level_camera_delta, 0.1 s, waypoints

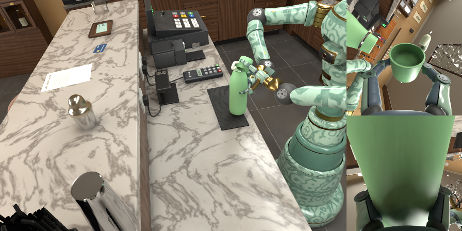R 162 617 793, -82 12 -56, 57 1 -82, 52, tips 0 -34 95, 0 29 96. L 179 464 726, -54 -19 82, -43 -78 -46, 38, tips 0 27 96, 0 -21 96. Camera 768, -10 67 74, 99 15 0

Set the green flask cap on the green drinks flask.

R500500501500501500484t500538488i500453475 L500495540525505476486t500464481i500543468
